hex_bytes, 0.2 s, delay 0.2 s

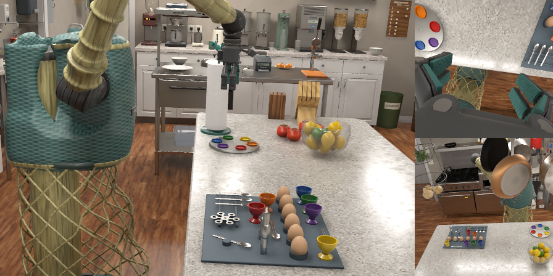R 95 337 1846, 0 100 0, -15 0 -99, 112. Base. Camera 665, 1 28 96, 100 -4 0

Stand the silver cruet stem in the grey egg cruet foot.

8789AF8448057FF7E115E800800800
